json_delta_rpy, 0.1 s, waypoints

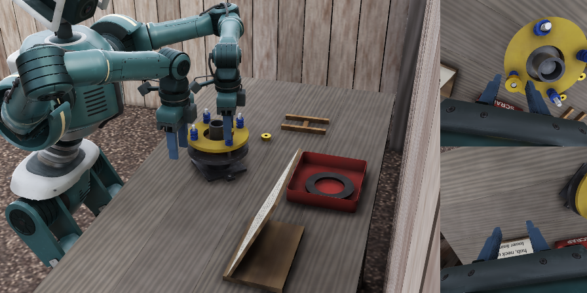R 370 -117 212, 0 0 -100, 0 100 0, 46. L 420 94 155, 0 0 -100, -24 97 0, 46. Base. Camera 862 -1167 898, -30 81 -51, 94 33 -3

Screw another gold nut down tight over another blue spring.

{"right": {"position": {"x": -1.2, "y": -0.8, "z": -0.1}, "rotation": {"roll": -0.4, "pitch": -0.1, "yaw": 0.1}}, "left": {"position": {"x": 0.0, "y": 0.0, "z": 15.0}, "rotation": {"roll": -0.2, "pitch": -0.1, "yaw": 0.6}}, "base": {"forward": 0.3, "left": -0.3, "turn_left": 0.0}}
